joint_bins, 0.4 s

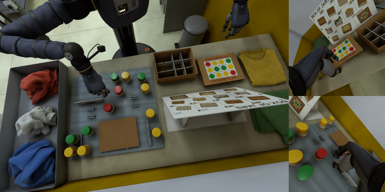R joints 94 85 -92 139 60 -70 60, 425 -297 112, 1 1 -100, 100 -1 1, 18, tips 15 31 124, 24 63 125, 6 63 125, -10 40 66, -22 39 59. L joints 75 88 -65 116 88 -62 10, 473 377 153, 0 0 -100, -94 33 0, 13, tips 15 -27 124, 15 -66 125, 7 -44 74, -10 -40 66, -22 -39 59. Torso joints 579. Base. Camera 729 -193 733, -27 8 -96, 47 88 -6

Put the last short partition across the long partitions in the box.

119 166 132 114 122 128 127 47 128 128 128 128 128 128 128 128 128 128 128 128 128 128 128 128 128 128 128 128 128 128 34 128 128 128 128 128 128 128 128 128 128 128 128 128 128 128 128 128 128 128
